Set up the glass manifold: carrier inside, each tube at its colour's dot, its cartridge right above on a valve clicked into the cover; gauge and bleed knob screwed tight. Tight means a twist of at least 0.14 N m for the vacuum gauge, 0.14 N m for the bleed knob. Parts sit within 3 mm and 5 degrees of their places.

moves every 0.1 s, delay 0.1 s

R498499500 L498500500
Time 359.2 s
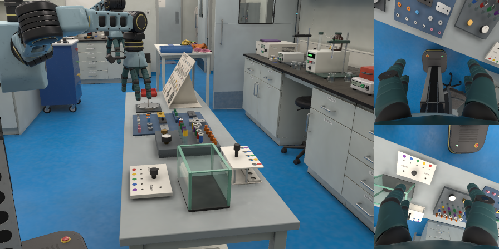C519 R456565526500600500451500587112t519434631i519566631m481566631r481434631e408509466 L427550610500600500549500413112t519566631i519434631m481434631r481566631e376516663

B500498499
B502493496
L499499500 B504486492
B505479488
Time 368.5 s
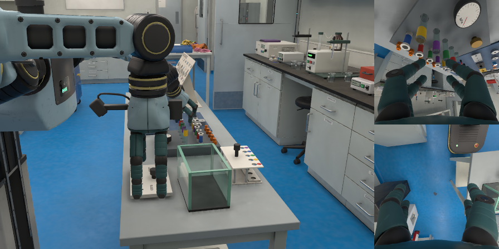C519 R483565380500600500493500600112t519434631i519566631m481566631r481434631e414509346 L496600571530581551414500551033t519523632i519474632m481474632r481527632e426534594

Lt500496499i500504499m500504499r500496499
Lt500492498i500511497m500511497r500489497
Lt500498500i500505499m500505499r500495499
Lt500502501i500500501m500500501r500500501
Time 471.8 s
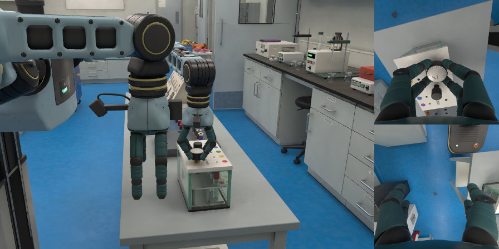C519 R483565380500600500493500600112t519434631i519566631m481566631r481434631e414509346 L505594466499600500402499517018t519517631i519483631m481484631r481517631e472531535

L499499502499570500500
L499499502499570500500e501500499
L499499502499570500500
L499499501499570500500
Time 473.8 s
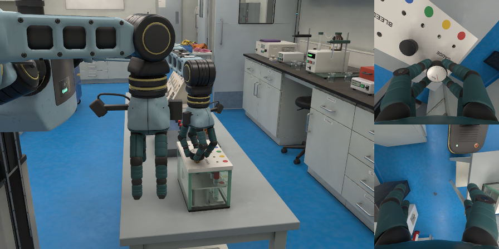C519 R483565380500600500493500600112t519434631i519566631m481566631r481434631e414509346 L505594467499600500563501423017t519517630i519483632m481484631r481517631e472532535

Lt499496499i501511496m501509497r501490497
Li501511496m501509497r501490497
Li501511496m501509497r501490497
Li501511496m501509497
Lt500496499i501509497m501507498r501492497
Lt500499499i500503499m500502499r500497499
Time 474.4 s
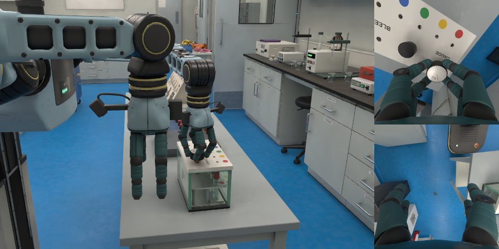C519 R483565380500600500493500600112t519434631i519566631m481566631r481434631e414509346 L505594467499600500560501420020t519518631i519482632m481483631r481518631e472532535

Lt500501500i500499500m500499500r500501500
Lt500503500i500497500m500497500r500503500
Lt500505500i500495500m500495500r500505500
Lt500508500i500491499m500492499r500508499
L498500501t499505500
Lt499502500i500496499m500496500r500503500
L499500501500496500500i500499500e500496499
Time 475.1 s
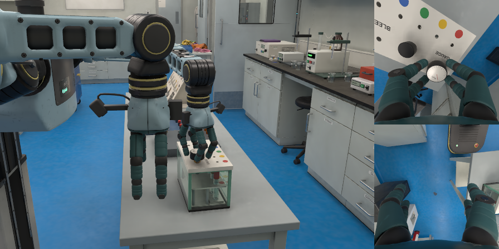C519 R483565380500600500493500600112t519434631i519566631m481566631r481434631e414509346 L505594466499600500560501420034t519526631i519475631m481476631r481525631e472532535

L499499501500478500500i500501500
L499499501500456500500r500499500
L499499501500440500500m500501500
L499500501500433500500e500499499
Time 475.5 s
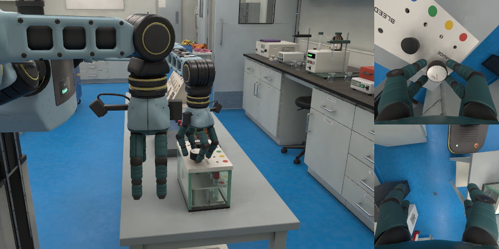C519 R483565380500600500493500600112t519434631i519566631m481566631r481434631e414509346 L505594466499600500575501434035t518526631i519474631m481474631r481526631e472532535

L499500501501430500500
L499499501501430500500
L499499501501429500500
L499499501500429500500e501499498
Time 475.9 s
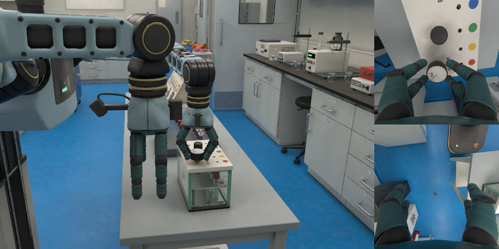C519 R483565380500600500493500600112t519434631i519566631m481566631r481434631e414509346 L505594467499600500600501507035t518526631i519474631m481475631r481525631e472532535

L499500501500429500500
L499500501500430500500
L499499501500430500500e501499497
L499499501501430500500
